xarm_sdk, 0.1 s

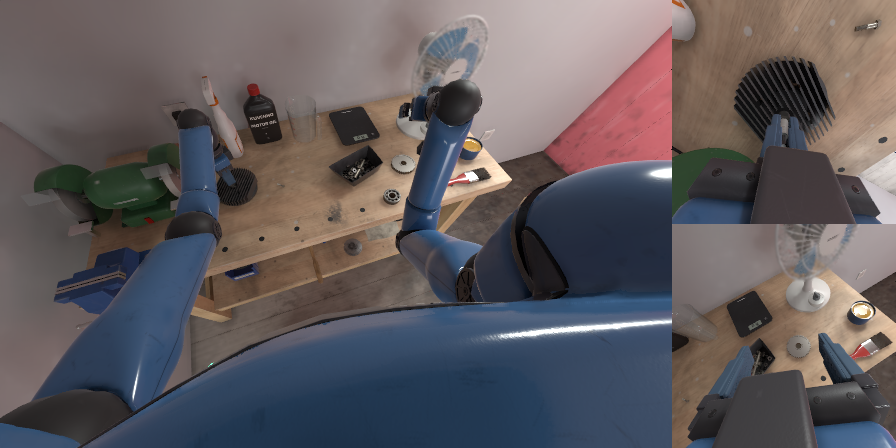R 553 -416 1178, 71 -30 -64, -39 -92 0, 94. L 706 166 952, 0 0 -100, -92 -40 0, 11. Camera 91 -21 1585, 46 -15 -88, -32 -95 0
right.set_servo_cartesian([552.6, -416.0, 1178.2, -179.7, -50.0, -23.2])
right.set_gripper_position(850)
left.set_servo_cartesian([705.9, 165.7, 951.7, -179.9, -0.1, -66.4])
left.set_gripper_position(101)

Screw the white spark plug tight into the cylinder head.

right.set_servo_cartesian([553.2, -415.9, 1177.7, -179.7, -50.0, -23.1])
left.set_servo_cartesian([706.1, 165.6, 949.4, -180.0, -0.1, -82.9])
left.set_gripper_position(192)
